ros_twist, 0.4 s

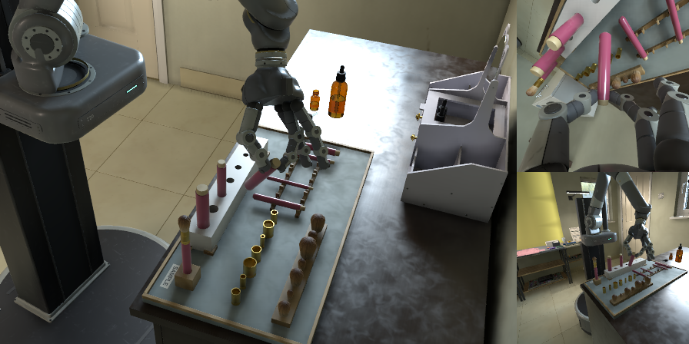R 510 81 171, 33 -48 -81, 57 79 -23, 14, tips 0 -19 175, 30 95 176, 0 18 178, -30 95 176. Base. Camera 893 -697 865, -36 68 -64, 87 49 3

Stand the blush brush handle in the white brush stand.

twist: {linear: {x: -0.154, y: -0.107, z: 0.044}, angular: {x: -0.42, y: -0.91, z: -0.57}}
gripper: {position: 0.000}
thumb: {thumb_x: 0.000, thumb_y: 0.000, thumb_z: 0.000}
index: {index_x: 0.000, index_y: 0.000, index_z: 0.000}
middle: {middle_x: 0.000, middle_y: 0.000, middle_z: 0.000}
ring: {ring_x: 0.000, ring_y: 0.000, ring_z: 0.000}
cmd_vel: {linear: {x: 0.000, y: 0.000}, angular: {z: 0.000}}
